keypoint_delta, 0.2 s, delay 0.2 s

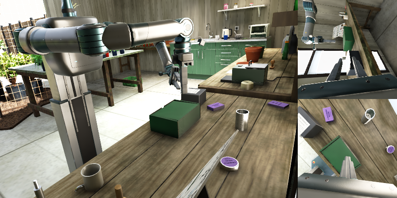R 129 273 822, 0 100 0, 12 0 -99, 0. L 158 354 1204, 10 17 -98, -21 97 14, 41. Base. Camera 449, -3 34 94, 100 9 0

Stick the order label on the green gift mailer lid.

R500501500 L507508456 B500500500
